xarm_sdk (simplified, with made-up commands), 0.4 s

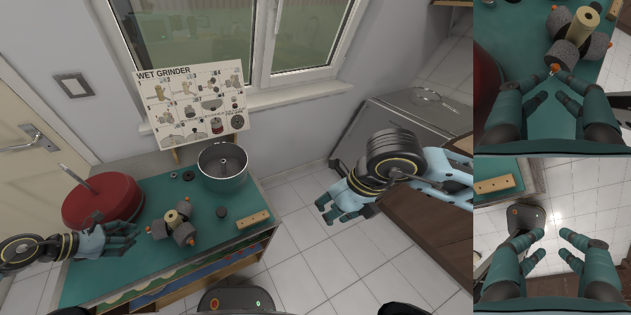R 305 -256 1040, 0 -1 -100, 18 -98 1, 21, tips 19 -19 131, 19 18 131, -19 18 131, -19 -18 131. L 299 331 908, 40 -53 -75, -66 -73 16, 12, tips 19 14 131, 19 -14 131, -19 -14 131, -19 13 131. Base. Camera 131 0 1443, 68 -1 -73, -1 -100 0
right.set_servo_cartesian([304.7, -255.7, 1040.2, 179.4, 0.1, 10.4])
right.set_gripper_position(156)
right.move_thumb(18.6, -18.7, 130.6)
right.move_index(18.6, 18.1, 131.0)
right.move_middle(-18.6, 18.3, 130.7)
right.move_ring(-18.6, -18.4, 130.9)
left.set_servo_cartesian([298.6, 330.7, 908.0, 167.7, -40.1, -34.2])
left.set_gripper_position(88)
left.move_thumb(18.5, 14.1, 130.9)
left.move_index(18.6, -13.6, 131.2)
left.move_middle(-18.6, -14.3, 130.8)
left.move_ring(-18.6, 12.8, 130.9)
base.move(0.0, 0.0, 0.0)

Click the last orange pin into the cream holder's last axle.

right.set_servo_cartesian([305.0, -255.7, 1040.1, 179.5, 0.1, 10.4])
right.move_thumb(18.6, -19.4, 130.6)
right.move_index(18.6, 18.3, 131.1)
right.move_middle(-18.6, 18.6, 130.8)
left.set_servo_cartesian([302.4, 327.9, 914.8, 155.5, -20.7, -0.4])
left.set_gripper_position(2)
left.move_thumb(18.5, 7.1, 130.9)
left.move_index(18.6, -5.8, 131.2)
left.move_middle(-18.6, -8.0, 130.8)
left.move_ring(-18.6, 5.1, 131.0)
base.move(0.1, -0.1, 0.0)
